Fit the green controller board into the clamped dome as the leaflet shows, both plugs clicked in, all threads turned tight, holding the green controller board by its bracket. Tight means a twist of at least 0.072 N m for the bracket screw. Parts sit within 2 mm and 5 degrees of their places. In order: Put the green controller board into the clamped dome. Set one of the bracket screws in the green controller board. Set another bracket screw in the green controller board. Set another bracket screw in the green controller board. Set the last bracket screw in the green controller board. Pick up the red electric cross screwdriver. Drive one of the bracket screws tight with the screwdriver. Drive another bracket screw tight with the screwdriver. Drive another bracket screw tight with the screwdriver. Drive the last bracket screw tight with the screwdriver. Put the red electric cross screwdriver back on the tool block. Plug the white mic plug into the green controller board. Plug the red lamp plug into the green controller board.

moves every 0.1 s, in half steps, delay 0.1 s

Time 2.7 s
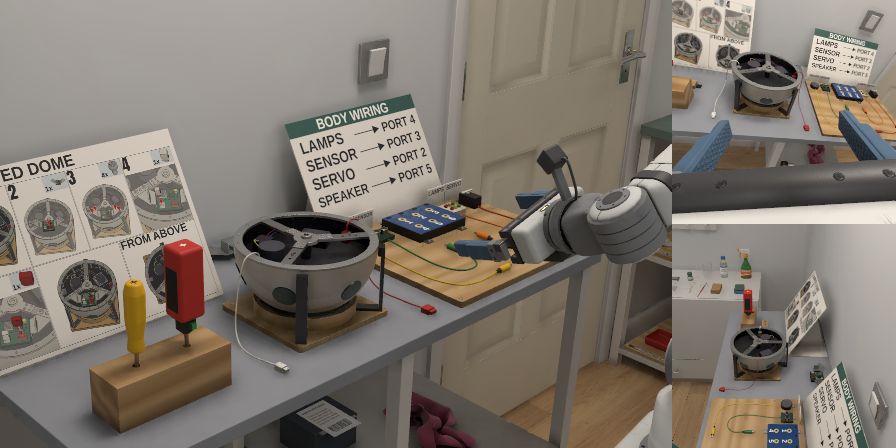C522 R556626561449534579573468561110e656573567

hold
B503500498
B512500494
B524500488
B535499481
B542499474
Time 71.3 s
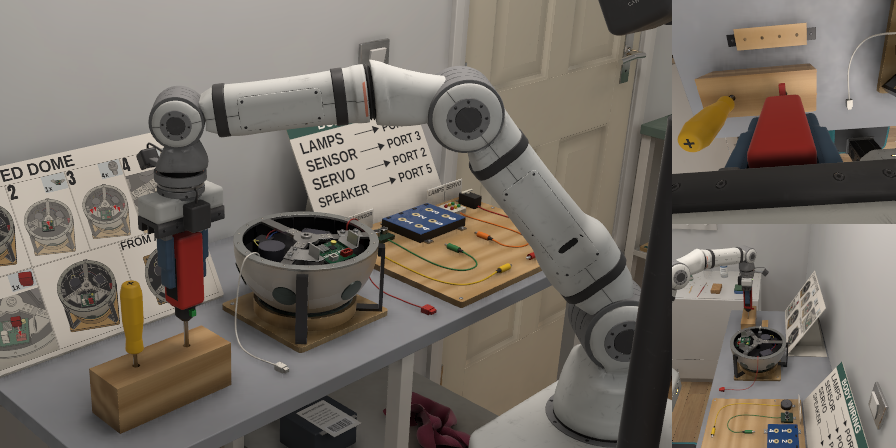C522 R453652572500600499572501569042e546591577

R509408508
R530424532500502500500
R550442556500504500500
R561452573500504500500
R561454577500504500500
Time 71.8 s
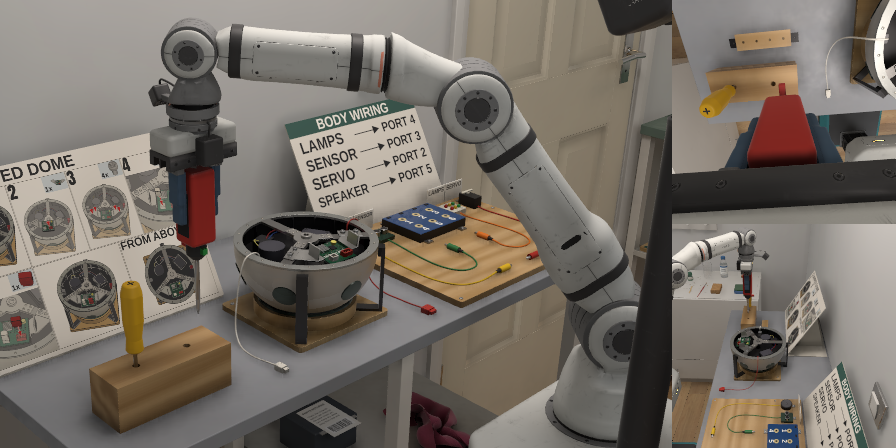C522 R459632579500600499573501568042e551587579

R554452580500504500500
R549450584500504500500
R552454583502504501500
R559462580503506499500
R572476574
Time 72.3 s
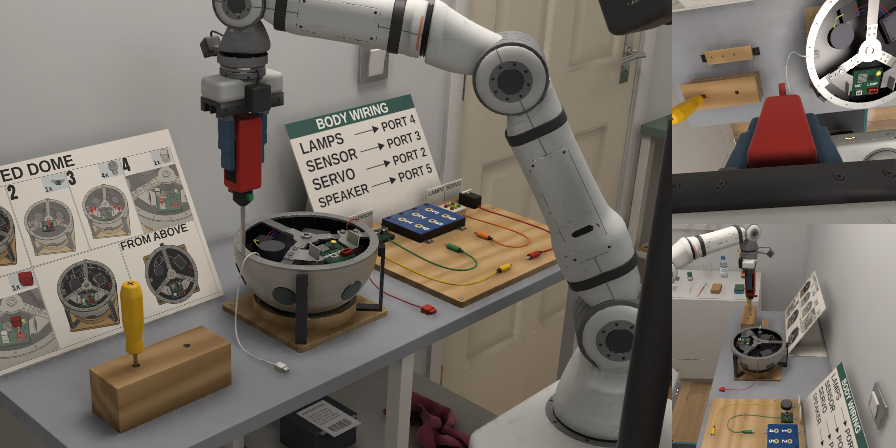C522 R473620600499600499576501565042e564580586

R576492563500504500500
R557514542
R530530521
R507528507
R503512502
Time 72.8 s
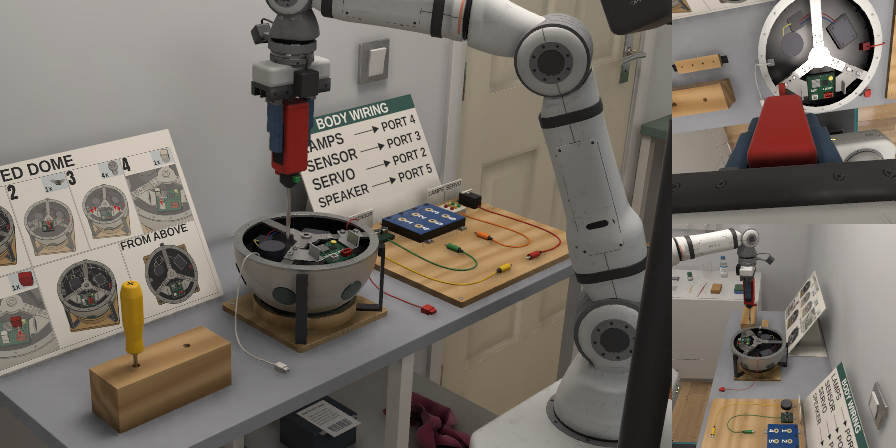C522 R488620614499600499578502563042e577575588

R504500500
hold
hold
hold
hold
R498502496
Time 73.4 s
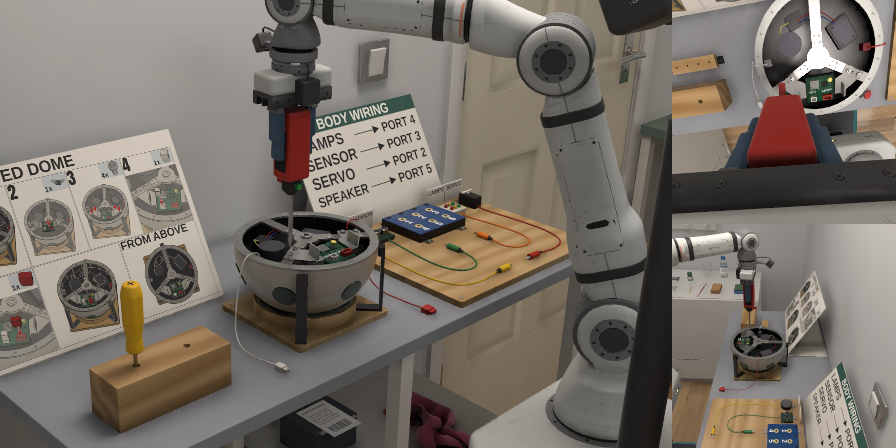C522 R489622615499600499577501563042e578575588

R497508493501500498500
R499512494
R499512497
R500510500
R500510500500502500500
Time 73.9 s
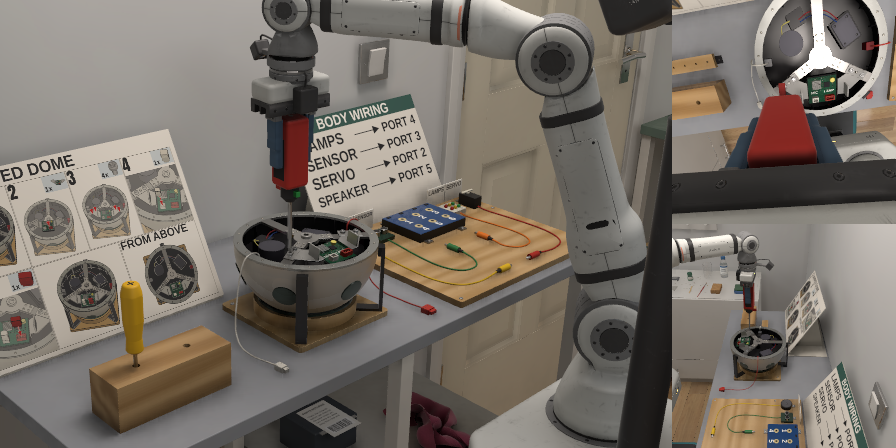C522 R488625614500600500578500563042e578575588

R501510498
R500512500
hold
hold
hold
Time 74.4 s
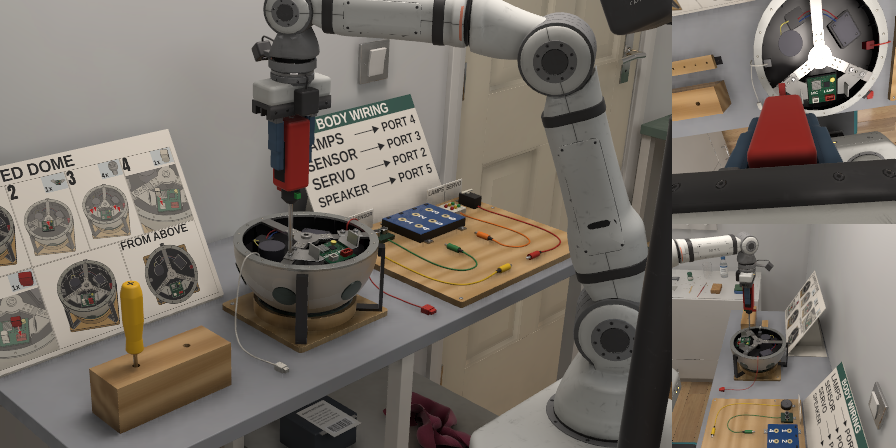C522 R488626614500600500578500563042e578575588

R498510499
hold
hold
hold
hold
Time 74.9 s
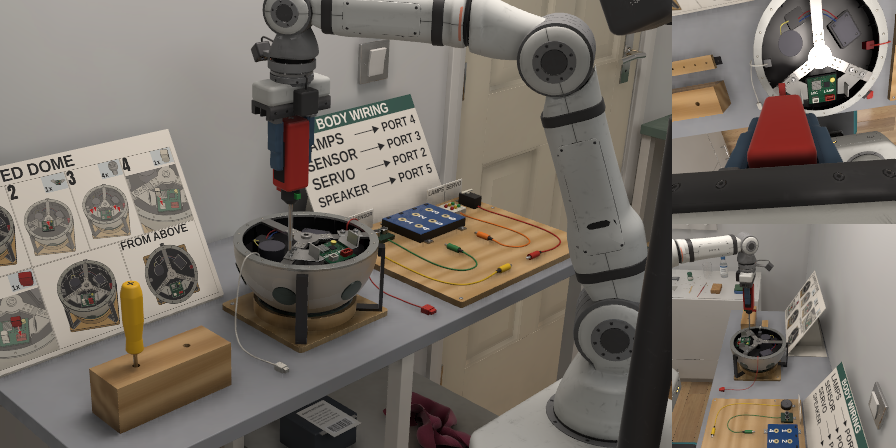C522 R488626614500600500578500563042e578575588

R500510500
hold
hold
R498510499498502499500
hold
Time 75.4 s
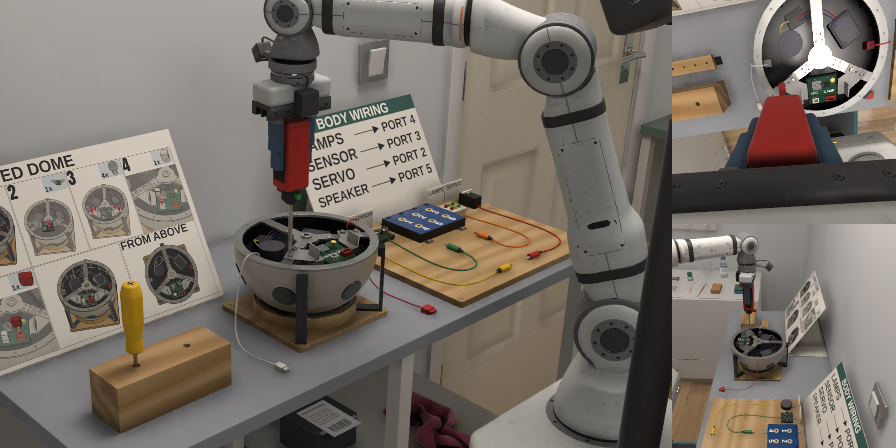C522 R488626614500600500578500562042e578575588

R498510499
hold
hold
hold
R498510499
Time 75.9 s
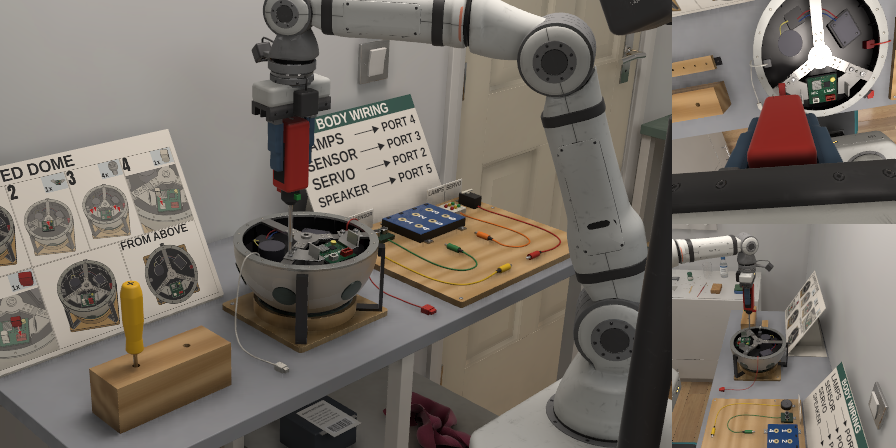C522 R488626614500600500579500562042e578575588

hold
hold
R498510499
R498510499500502500500
hold
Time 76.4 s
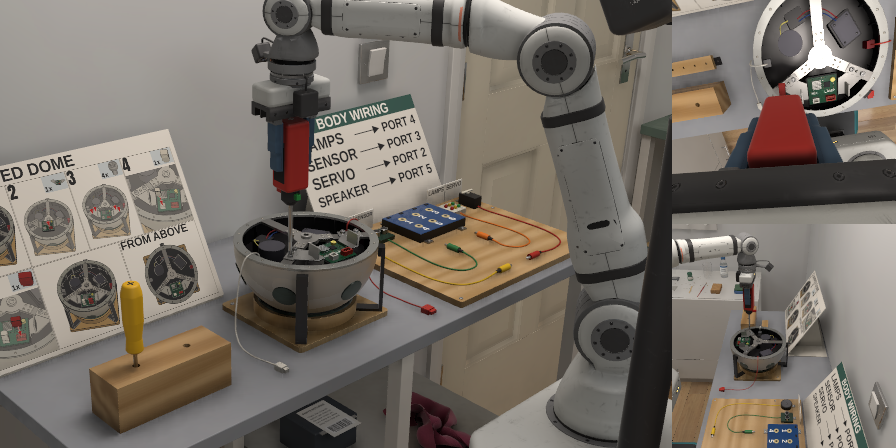C522 R488626614500600500579500562042e578575588

hold
R499510502
hold
hold
hold
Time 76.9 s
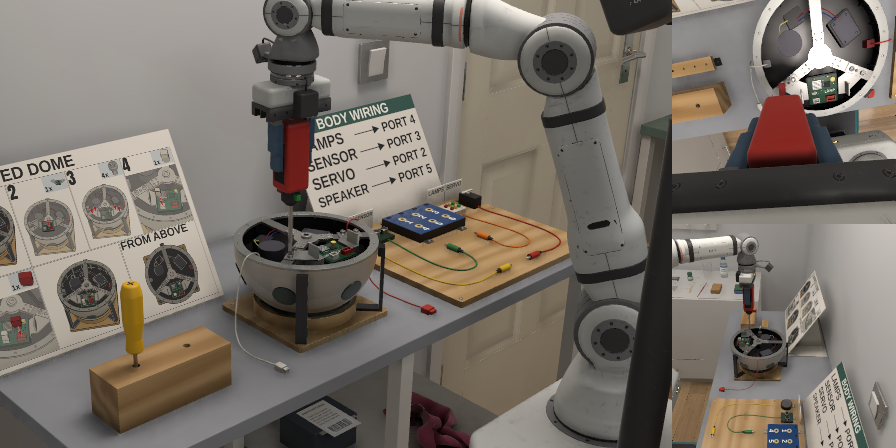C522 R488626614500600500579500561042e578575588

R498510499
hold
hold
R499510502
hold
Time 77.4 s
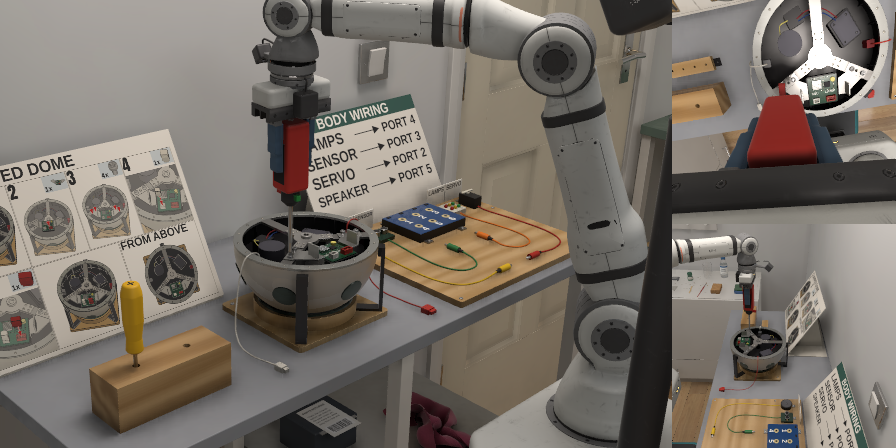C522 R488626613500600501579500561042e578575588

R499510502498502499500
hold
R498510499
hold
hold
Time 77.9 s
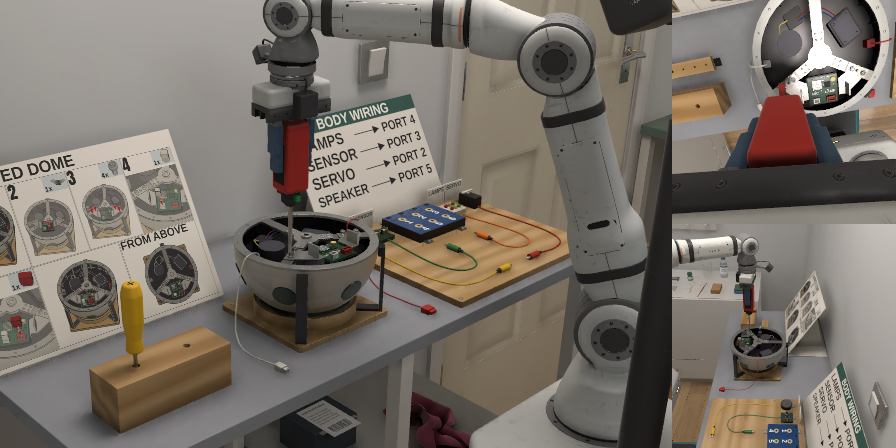C522 R488627614500600500579500561042e578575588

hold
hold
hold
hold
hold
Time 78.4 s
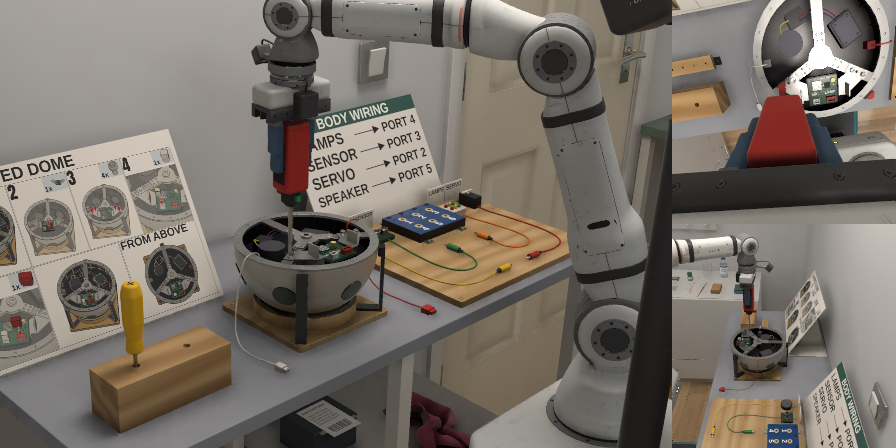C522 R488627614500600500578500562042e578575588

hold
hold
hold
R500510500498504499500
hold
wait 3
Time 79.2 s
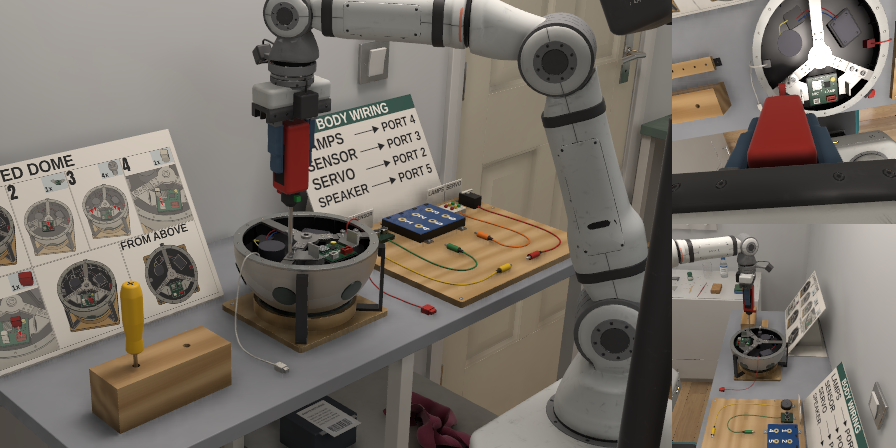C522 R488627614500600500579500561042e578575588

hold
hold
hold
hold
hold
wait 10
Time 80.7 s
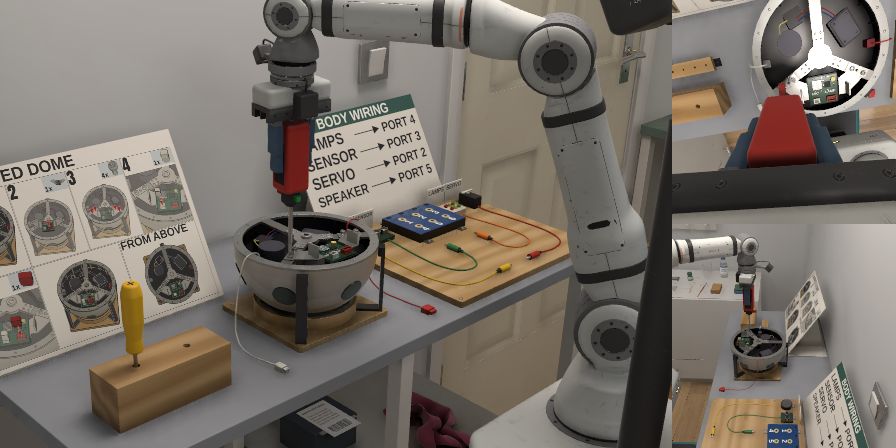C522 R488627614500600500579500561042e578575588

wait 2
R498502499498498499500
R498494499498494499500
R500482500500494500500
R502474501
R505480510
